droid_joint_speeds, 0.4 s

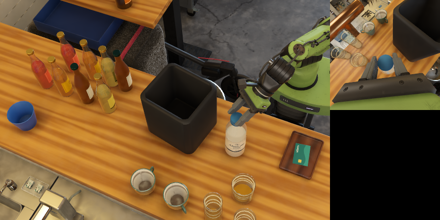R joints -46 26 -79 85 -19 46 -142, 494 -111 229, 50 -43 -75, -65 -76 -1, 42. Torso joints 374. Camera 1256 146 1526, -45 -32 -84, -45 89 -10

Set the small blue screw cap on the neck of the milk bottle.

[0.08, 0.15, 0.10, -0.22, 0.16, 0.31, 0.35, 0.68, 0.000]
